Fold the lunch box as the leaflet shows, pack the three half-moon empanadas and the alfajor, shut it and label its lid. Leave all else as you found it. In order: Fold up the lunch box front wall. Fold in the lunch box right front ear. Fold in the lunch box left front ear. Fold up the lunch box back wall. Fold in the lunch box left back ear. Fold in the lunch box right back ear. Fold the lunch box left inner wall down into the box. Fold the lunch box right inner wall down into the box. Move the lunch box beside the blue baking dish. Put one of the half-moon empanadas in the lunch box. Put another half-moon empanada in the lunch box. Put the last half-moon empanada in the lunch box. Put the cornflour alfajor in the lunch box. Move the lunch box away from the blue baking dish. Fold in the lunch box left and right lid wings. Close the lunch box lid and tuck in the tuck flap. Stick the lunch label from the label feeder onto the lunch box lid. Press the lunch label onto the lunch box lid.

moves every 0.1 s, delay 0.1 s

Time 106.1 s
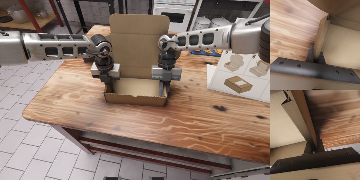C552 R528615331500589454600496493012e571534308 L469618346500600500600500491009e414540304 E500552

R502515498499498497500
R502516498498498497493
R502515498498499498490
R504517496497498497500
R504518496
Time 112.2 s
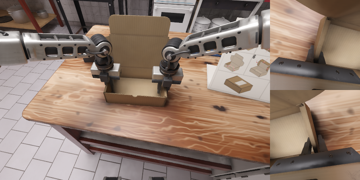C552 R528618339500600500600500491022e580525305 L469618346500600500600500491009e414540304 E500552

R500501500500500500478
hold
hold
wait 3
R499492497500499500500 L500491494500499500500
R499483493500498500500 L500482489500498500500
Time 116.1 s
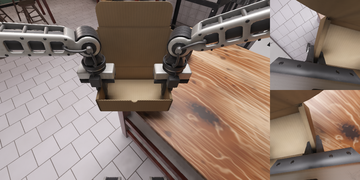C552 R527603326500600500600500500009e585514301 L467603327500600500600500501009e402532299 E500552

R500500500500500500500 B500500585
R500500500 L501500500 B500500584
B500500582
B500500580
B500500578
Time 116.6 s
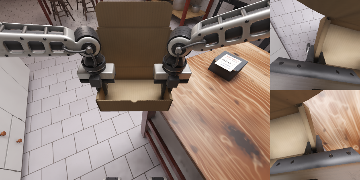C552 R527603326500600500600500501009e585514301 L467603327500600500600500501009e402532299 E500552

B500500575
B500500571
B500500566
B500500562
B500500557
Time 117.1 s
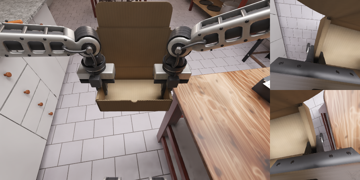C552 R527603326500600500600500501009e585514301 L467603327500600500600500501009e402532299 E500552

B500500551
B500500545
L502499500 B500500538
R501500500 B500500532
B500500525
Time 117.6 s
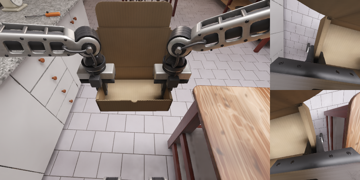C552 R527603326501600500600499501009e585514301 L467603327500600500600500501009e403532299 E500552

B500500518
L501500501 B500500511
B501500505
B506500501
B515500500
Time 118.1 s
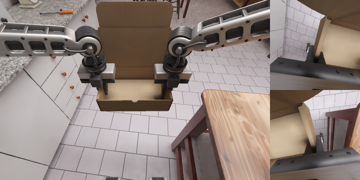C552 R527603326500600500600500500009e585514301 L467603327500600500600500501009e403532299 E500552

B526500500
B537500501
B546500501
B553500501
R500500500 B559500502
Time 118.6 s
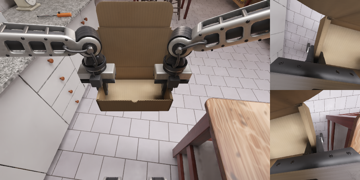C552 R527603326500600500600500500009e585514301 L467603327500600500600500501009e403532299 E500552

B564500502
B567500502
B568500501
B568500502
B566500502
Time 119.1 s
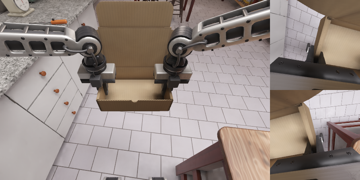C552 R527603326500600500600500500009e585514300 L467603327500600500600500500009e403532299 E500552

B562500502
B556500501
B550500501
B542500501
B533500501
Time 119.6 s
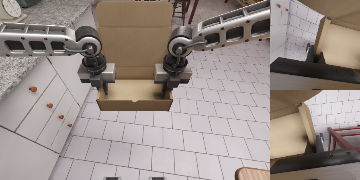C552 R527603326500600500600500500009e585514300 L467603327500600500600500500009e403532299 E500552

B524500501
B513500500
B505500499
B504500495
B508500489
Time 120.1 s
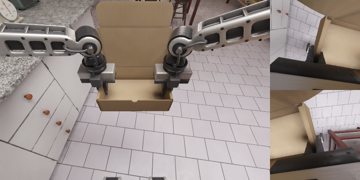C552 R527603326500600500600500500009e586514300 L467603327500600500600500500009e403532299 E500552

B514500482
B520500475
R500500500500500500500 L501500500 B525500469
B529499463
B533499458
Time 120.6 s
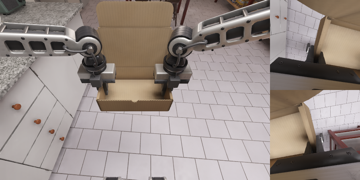C552 R527603326500600500600500500009e586514301 L467603327500600500600500500009e403532299 E500552

B537498452
L501500501 B541498446
L502500501500501500500 B545497441
R501500500 B549497437
B552497433
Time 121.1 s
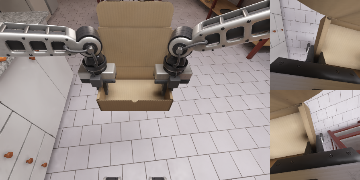C552 R528603326501600500600499500009e586514300 L467603327500600500600500500009e403532299 E500552

R500500500500500501500 B555497429
B558496426
B560496423
R500500501500500500500 B562495420
B564495417
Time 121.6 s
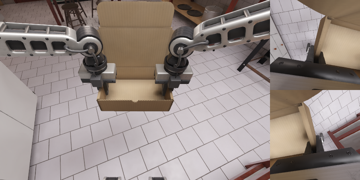C552 R528603326500600500600500500009e586514300 L468603327500600500600500500009e403532299 E500552

B565495415
B566495415
R500500500 B566495414
B566495414
B566495414
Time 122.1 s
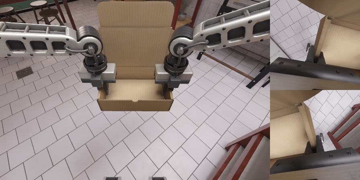C552 R528603326500600500600500500009e586514300 L468603327500600500600500500009e404532299 E500552

B566495415
B565495416
B563495418
B561495421
B559496423
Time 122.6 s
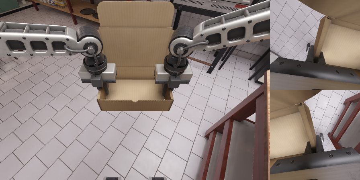C552 R528603326500600500600500500009e586514300 L468603327500600500600500500009e403532299 E500552

B557496426
B554497430
B551497434
B548497438
B545497443
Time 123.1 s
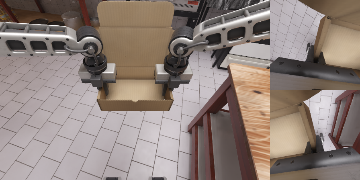C552 R528603326500600500600500500009e586514300 L468603327500600500600500500009e403532299 E500552

R499500500 B540498448
B536499453
L500499499 B531499459
B527499465
B522500471
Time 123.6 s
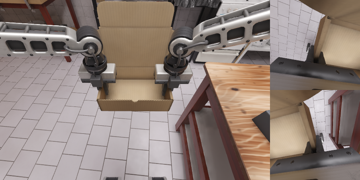C552 R528603326500600500600500500009e586514300 L468603327499600500600501500009e403532299 E500552

R499499500 B518500477
B513500484
L500499499 B508500490
hold
R498499500 B505500500
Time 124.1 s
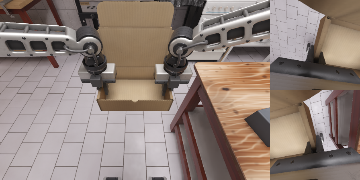C552 R527603326500600500600500500009e586514300 L467603327499600500600501500009e403532299 E500552

R499499501500500500500 L500500500500500500500 B511500501
B520500500
B529500500
B536500500
B543500500
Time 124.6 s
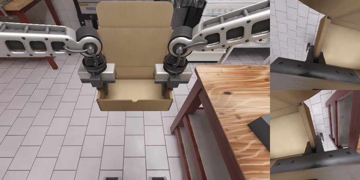C552 R527603326500600500600500500009e586514301 L467603327499600500600501500009e403532299 E500552

B549500501
B555500501
B559500501
B563500501
R499500500 B567500501
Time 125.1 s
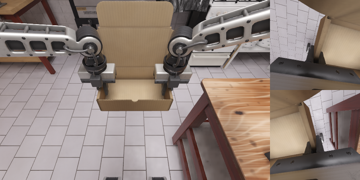C552 R527603326500600500600500500009e586514300 L467603327499600500600501500009e403532299 E500552

B570500500
B571500500
B572500501
B572500501
B571500501
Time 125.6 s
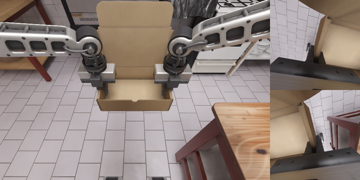C552 R527603326500600500600500500009e586514300 L467603327499600499600501500009e403532299 E500552

B568500501
B565500501
B562500501
B558500501
B552500501
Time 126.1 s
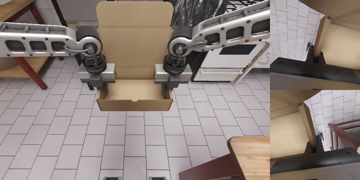C552 R527603326500600500600500500009e586514300 L467603327499600499600501500009e403532299 E500552

B546500500
B539500500
B532500500
B525500501
B518500500
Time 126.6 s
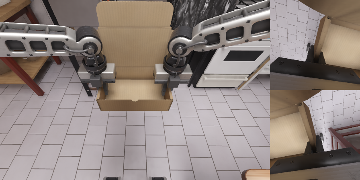C552 R527603326500600499600500500009e586514300 L467603327499600499600501500009e403532299 E500552

B509500500
B503500499
B504500495
B509500488
B515500480
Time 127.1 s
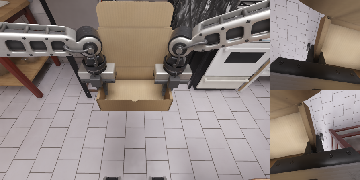C552 R527603326500600500600500500009e586514301 L467603327499600500600501500009e403532300 E500552

B519500474
R500500500 B524499468
B528499462
L502500501 B533499456
B536499451
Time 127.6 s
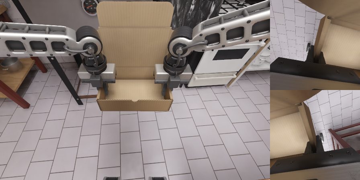C552 R527603326500600500600500500009e586514300 L467603327499600500600501500009e403532299 E500552

R500500500 B540498446
B544497440
B547497435
B550497432
B553497428
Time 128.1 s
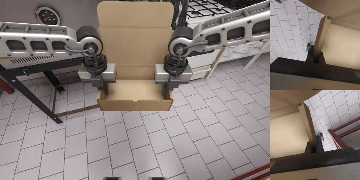C552 R528603326500600500600500500009e586514300 L468603327499600500600501500009e403532299 E500552

B556496424
B558496421
B559495419
R500500500 B561495417
B562495416
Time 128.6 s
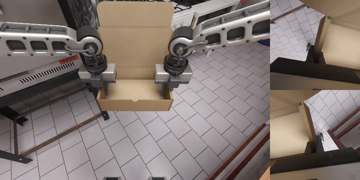C552 R528603326500600500600500500009e586514300 L468603327499600499600501500009e404532299 E500552

B563495415
B563495414
B563495413
B562495414
B561495416
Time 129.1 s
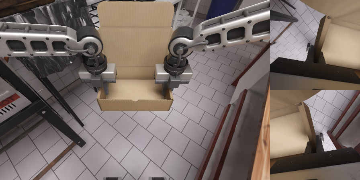C552 R528603326500600500600500500009e586514300 L468603327499600499600501500009e404532299 E500552

B560496418
B559496419
B558496421
B555496425
B552496429
